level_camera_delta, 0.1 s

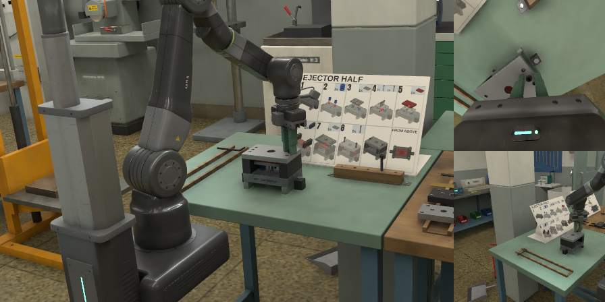R 136 532 1583, 0 100 0, 47 0 -89, 21. Base. Camera 652, -3 31 95, 100 8 0

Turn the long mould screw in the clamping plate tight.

R500500500500500500500 B500500500
